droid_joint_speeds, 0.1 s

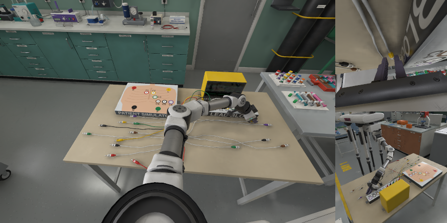R joints 16 75 93 61 75 41 37, 631 -628 844, -16 -70 -70, 98 -21 -2, 17. Torso joints 677. Base. Camera 247 -18 1468, 66 -15 -74, -22 -98 0

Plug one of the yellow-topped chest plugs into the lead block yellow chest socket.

[0.07, -0.05, -0.02, -0.12, -0.03, 0.01, 0.09, 0.84, 0.000, 0.000, 0.000, 0.00]
